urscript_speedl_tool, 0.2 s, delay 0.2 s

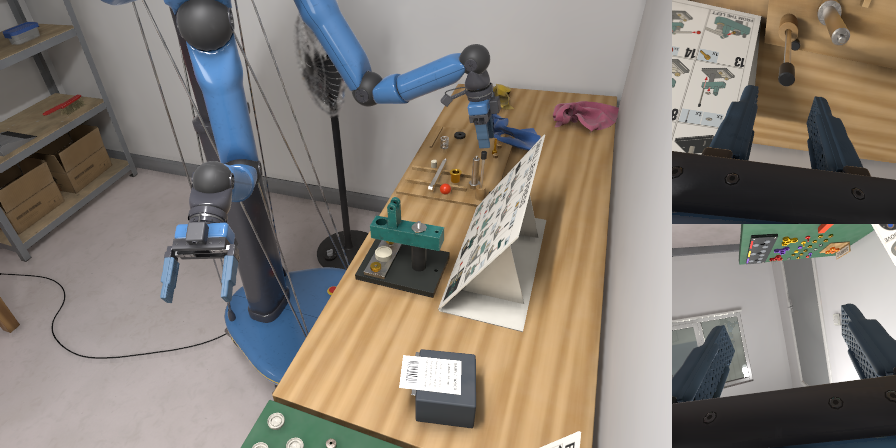R -297 610 620, -6 42 -90, 100 0 -7, 94. L 342 729 1260, 19 98 -8, 40 0 92, 44. Base. Camera 1717, -6 61 79, 100 10 0

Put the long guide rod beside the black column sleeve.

speedl(in_tool([0.000, 0.000, 0.000, 0.00, 0.00, 0.00]), a=5) # right
rq_move(0) # right
speedl(in_tool([0.010, 0.004, 0.035, 0.00, 0.00, 0.00]), a=5) # left
rq_move(175) # left
set_base([0.000, 0.000, 0.00])
